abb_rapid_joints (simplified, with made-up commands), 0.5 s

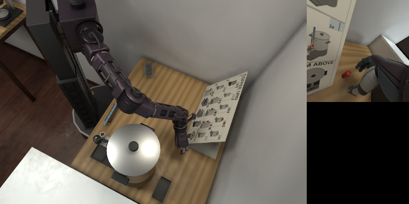R joints 78 75 -113 72 56 -62 111, 390 -601 88, 0 0 -100, -6 -100 0, 48, tips 13 9 105, 20 70 105, 5 70 105, -8 34 56, -18 33 50. Torso joints 694. Base. Camera 112 -853 1152, 17 44 -88, 96 -27 5
MoveAbsJ [77.7,75.1,-113.5,71.8,56.3,-62.3,111.1], v10, fine, tool0;
g_MoveTo 48.2;
Set_thumb [12.5,8.9,104.6];
Set_index [19.8,69.7,105.5];
Set_middle [5.1,69.6,105.0];
Set_ring [-8.3,33.5,55.9];
Set_little [-17.8,33.3,49.5];
Set_torso [694.0];
Set_base [0.0,0.0,0.0];

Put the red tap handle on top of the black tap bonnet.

MoveAbsJ [71.9,69.6,-112.7,56.5,64.0,-58.5,109.8], v150, fine, tool0;
Set_thumb [12.6,8.6,104.7];
Set_index [19.7,69.7,105.5];
Set_middle [5.1,69.3,105.0];
Set_ring [-8.3,33.6,56.0];
Set_little [-17.9,33.3,49.3];
